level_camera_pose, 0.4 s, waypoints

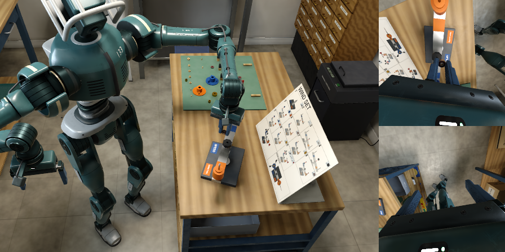R -406 882 561, 0 100 -1, -98 -1 -19, 110. L 168 942 842, 0 100 -1, -91 1 42, 17. Base. Camera 1182, 3 74 67, 100 -4 0
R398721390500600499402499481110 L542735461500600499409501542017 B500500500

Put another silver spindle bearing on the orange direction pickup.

R398720390 L536737428500600499410501543000
